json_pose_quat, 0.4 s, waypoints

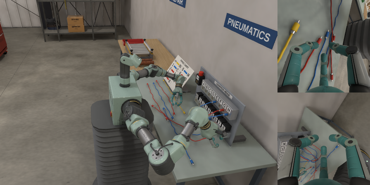R 451 -431 328, 61 0 -79, -79 0 -61, 32, tips 0 -24 146, 21 12 147, -20 12 147. L 516 262 81, -33 -69 -65, -28 -58 76, 31, tips 0 23 146, 21 -12 146, -20 -11 147. Base. Camera -152 -1137 1112, 20 83 -52, 98 -21 4
{"right": {"position": [0.451, -0.431, 0.328], "rotation": [0.230, -0.669, 0.669, -0.228], "gripper": 0.032, "thumb": [0.000, -0.024, 0.146], "index": [0.021, 0.012, 0.147], "middle": [-0.020, 0.012, 0.147]}, "left": {"position": [0.516, 0.262, 0.081], "rotation": [0.411, 0.884, -0.202, -0.094], "gripper": 0.031, "thumb": [0.000, 0.023, 0.146], "index": [0.021, -0.012, 0.146], "middle": [-0.020, -0.011, 0.147]}, "base": [0.000, 0.000, 0.000]}

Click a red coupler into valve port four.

{"right": {"position": [0.450, -0.431, 0.328], "gripper": 0.031, "thumb": [0.000, -0.024, 0.147]}, "left": {"position": [0.494, 0.225, 0.028], "rotation": [0.416, 0.880, -0.209, -0.096], "index": [0.020, -0.011, 0.146]}}
